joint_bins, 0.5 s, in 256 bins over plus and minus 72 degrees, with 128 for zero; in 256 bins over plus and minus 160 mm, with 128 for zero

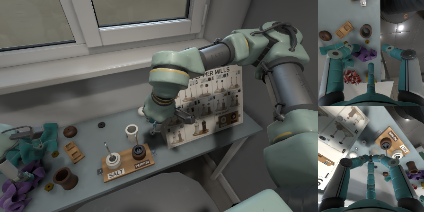R joints 104 39 -92 137 -127 104 145, 398 -131 202, 27 5 -96, -18 98 0, 9, tips 0 -14 146, 11 6 147, -10 6 147. L joints 132 49 -127 129 -96 85 -112, 374 239 215, 1 0 -100, -92 -40 0, 60, tips 0 38 147, 33 -19 147, -33 -19 146. Torso joints 326. Base. Head -21 44. Camera 102 -29 584, 67 -26 -70, -36 -93 0

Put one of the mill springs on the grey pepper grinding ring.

126 112 128 121 125 129 131 0 128 129 128 128 128 128 127 127 129 128 128 128 128 128 128 128 107 128 128 128 128 128 128 128 128 128 128 128 128 128 128 128
